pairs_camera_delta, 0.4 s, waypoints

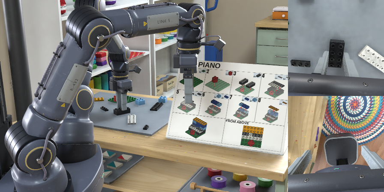R 131 -8 1385, 3 96 28, -13 28 -95, 110. L -93 43 2010, 3 96 28, 52 22 -83, 30. Base. Camera 642, -3 -96 -28

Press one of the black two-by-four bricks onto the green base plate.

R: position x=+0 y=+0 z=+0 | L: position x=+0 y=-6 z=-2 rotation rx=+0.0 ry=+0.0 rz=+0.1 grip=-30 | base forward=+0 left=+0 turn_left=+0.0
